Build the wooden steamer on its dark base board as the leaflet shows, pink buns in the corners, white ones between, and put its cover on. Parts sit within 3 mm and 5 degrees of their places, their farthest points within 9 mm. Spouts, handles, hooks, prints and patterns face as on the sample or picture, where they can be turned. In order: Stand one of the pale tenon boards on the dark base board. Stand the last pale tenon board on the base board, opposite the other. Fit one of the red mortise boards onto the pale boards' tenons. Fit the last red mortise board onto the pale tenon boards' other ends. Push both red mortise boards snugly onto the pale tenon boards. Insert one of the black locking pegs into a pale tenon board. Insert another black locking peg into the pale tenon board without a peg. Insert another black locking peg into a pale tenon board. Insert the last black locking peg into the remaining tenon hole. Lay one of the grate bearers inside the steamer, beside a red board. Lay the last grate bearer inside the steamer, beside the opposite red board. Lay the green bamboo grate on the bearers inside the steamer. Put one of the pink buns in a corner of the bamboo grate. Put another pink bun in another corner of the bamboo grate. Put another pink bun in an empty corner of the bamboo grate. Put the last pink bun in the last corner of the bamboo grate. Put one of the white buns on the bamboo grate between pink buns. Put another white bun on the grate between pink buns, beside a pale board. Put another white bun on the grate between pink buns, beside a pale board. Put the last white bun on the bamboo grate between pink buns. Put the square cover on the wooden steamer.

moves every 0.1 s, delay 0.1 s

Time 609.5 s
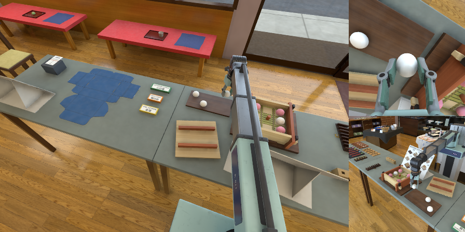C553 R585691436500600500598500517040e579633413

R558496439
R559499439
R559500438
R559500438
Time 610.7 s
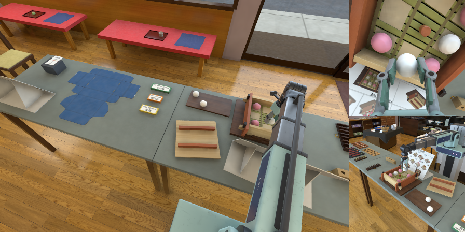C553 R635691384500600501598500517040e621632363

hold
hold
hold
R499506500
R499514500
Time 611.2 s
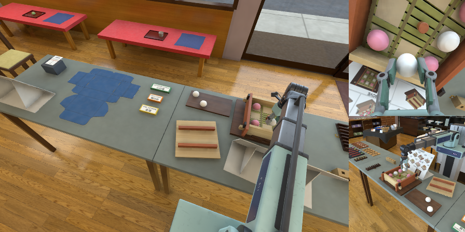C553 R636692383500600500598500517040e623633361

R499525500
R500532500
R500530500
R500523500
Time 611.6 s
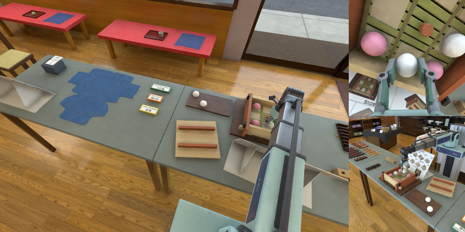C553 R636699383500600500598500517040e622638362

R500513500
hold
hold
hold
